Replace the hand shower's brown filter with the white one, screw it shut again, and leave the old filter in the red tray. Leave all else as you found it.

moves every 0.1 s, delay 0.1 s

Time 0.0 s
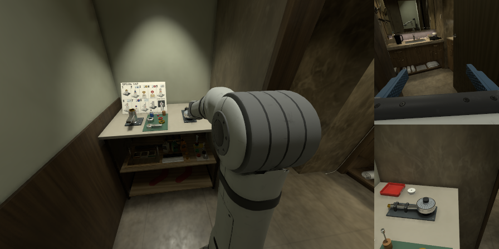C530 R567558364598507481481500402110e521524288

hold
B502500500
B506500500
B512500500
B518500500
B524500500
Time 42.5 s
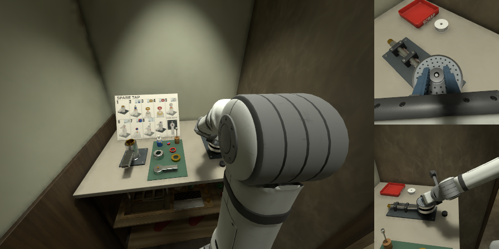C530 R544607400545567559579500439025e523524283

R512472503506493497500
R519482505508488496500
R525494506507485495500
R528503505505483495500
R527505505503483496500
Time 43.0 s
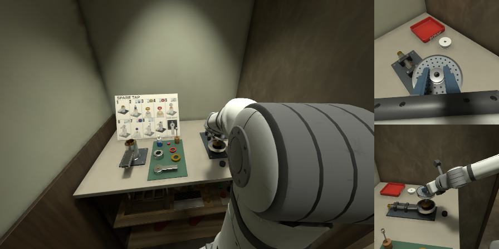C530 R552596402538558572588501452025e523524275

R521505502501487497500
R515503502500491498500
R511501503500493498500
R510502502500493499500
R510504501499494500500
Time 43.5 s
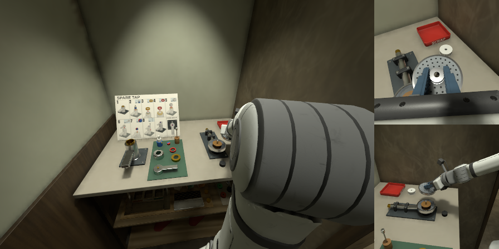C530 R562599403524555580596497473025e524524277

R514505501498491500500
R520508503497486500500
R524514503495483500500
R523519503494483501500
R518528501493486502500
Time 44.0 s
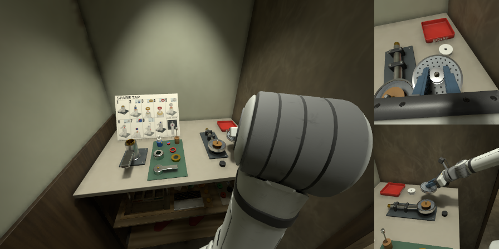C530 R570603404508559581600496494025e528524284

R512539500493491503500
R506541499495495503500
R502535499
R501524499499500500500
R500514500
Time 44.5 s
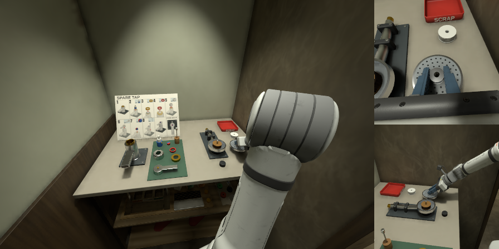C530 R576621404492566575600500510025e538527297

R499506500500500500525
hold
hold
hold
R500500500
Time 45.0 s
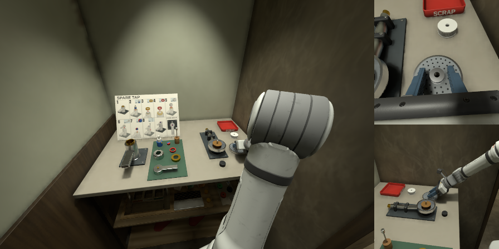C530 R576625404493566575600500509044e539528299

hold
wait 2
R500494500
R500486500500500499500
R497473500503503497500
R492464499506506496512
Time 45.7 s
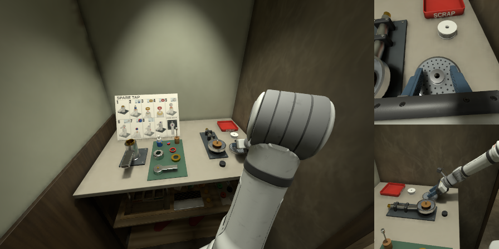C530 R576622404493566575600500509050e538527298

R484466498506512497500
R478475496504516498500
R473485495502518500500
R471491494501519501500
R470495494501519502500
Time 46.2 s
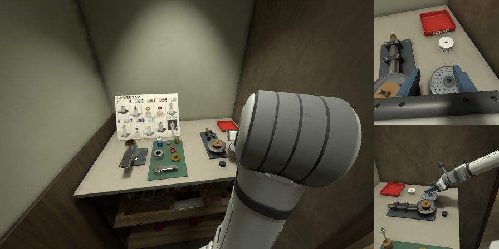C530 R567608403513560579599495487062e527524284

R469497494500519502500
R469497493499519502500
R469499493498518502500
R472498493499517502500
R475498494499515502500
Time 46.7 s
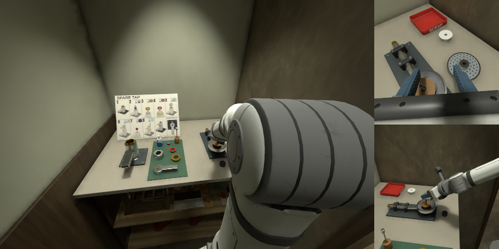C530 R551606400537561570589499454062e523524278

R482498495499511501500
R489499497499507501500
R496500498
R498500500500501500500
R500500500
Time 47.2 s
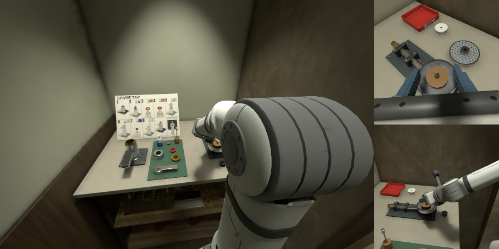C530 R542605397547563562579500439062e523524280

hold
hold
hold
R502505502
R503512504
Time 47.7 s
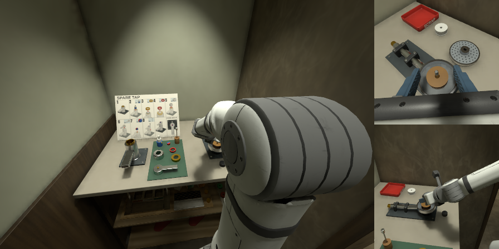C530 R542605398548563562579500439062e523524280

R504520506
R504524506
R502521503
R500514501
R500506500
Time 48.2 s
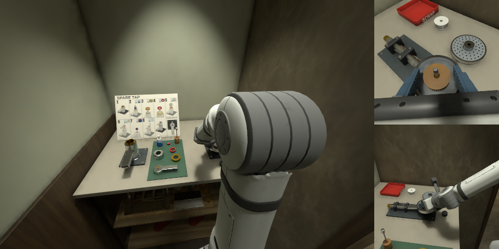C530 R544615400548563562579500439062e522524287

hold
hold
R500500499500500500485
hold
hold
hold
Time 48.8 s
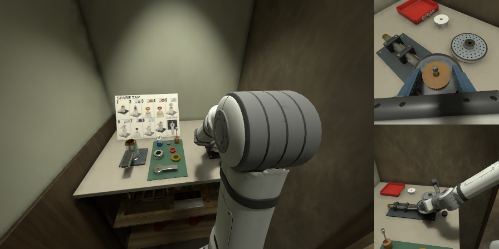C530 R544616400547563562579500439054e522525288

hold
hold
R500499500500500500495
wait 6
R500493500
R500486500
R500478500
R500474499
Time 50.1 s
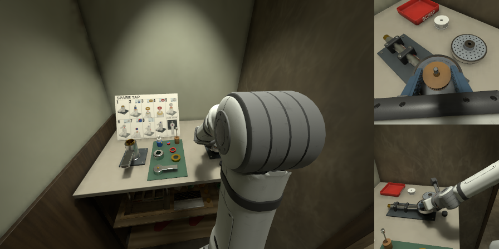C530 R544614400547563561579500439051e522524287

R499471499
R500470500
R503469507
R508472517
R516490531500501500500
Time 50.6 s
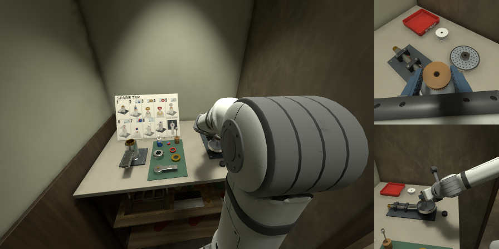C530 R544600401547562562579500439051e523524280

R522506542
R525515548500501500500
R525514548
R524514547
R524515547500501500500
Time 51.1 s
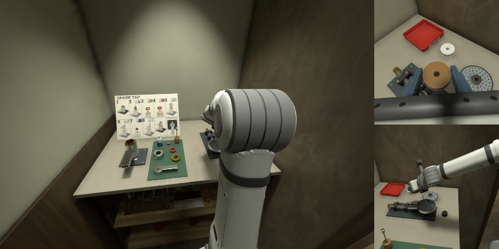C530 R555601421548563561578500438051e524527300

R524515547
R525515548501501499500
R525515548501501499500
R524515548
R524514547500501500500
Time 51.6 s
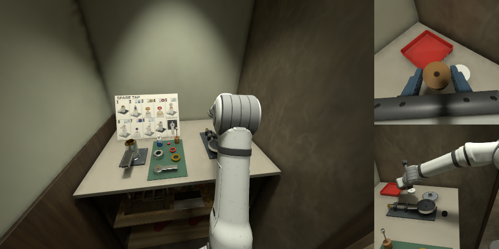C530 R568609446550563560577500436051e529537325

R524514546
R522514544
R520512539501500500500
R514508528
R508505518
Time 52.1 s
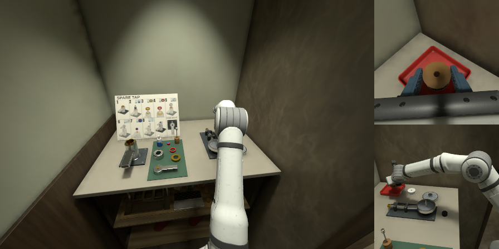C530 R581616469550563559576500435051e535554346

R504502508
hold
R500499500
hold
R499501500
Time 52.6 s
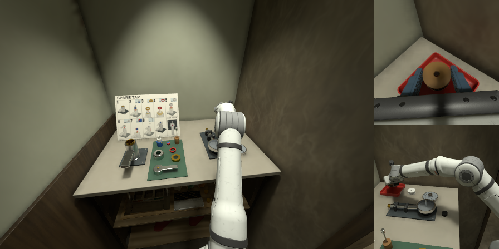C530 R583617474550562560576500435051e537559350

R498505497
R496510494
R495516493500501500500
R495520494
R497517497
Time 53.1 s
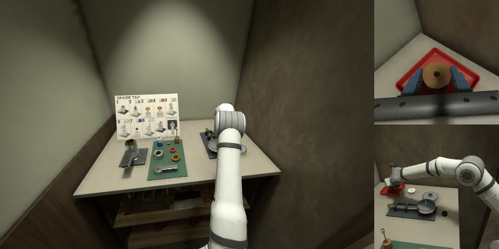C530 R582621472551562559576500435051e536558349

R499510499500500500515
hold
hold
R500500500
hold
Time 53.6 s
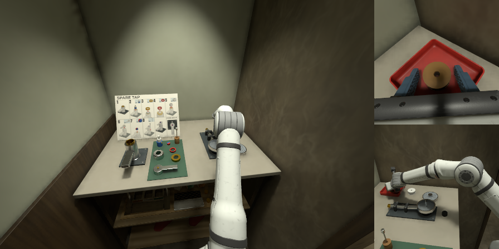C530 R581626471551563559576500435066e536559350

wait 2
R500494499
R500486498500500500504
R501475493500503500500
R501469486500508500500
R501475477500513501500
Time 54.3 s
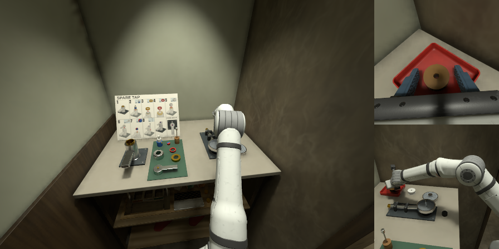C530 R581621470552563558575500434068e535557348

R502487469499517501500
R504496465499519500500
R503499464499519500500
R502500464499519500500
R502500465499519500500
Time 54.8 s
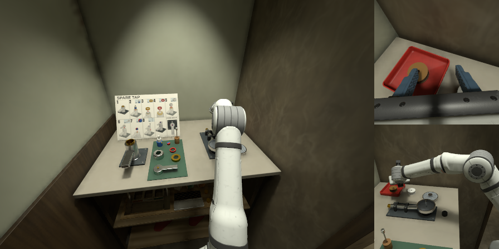C530 R582614455565563541553500415070e532550342

R502501467499518500500
R502500471500516500500
R501500479500512501500
R500500487499507501500
R500501493499503500500
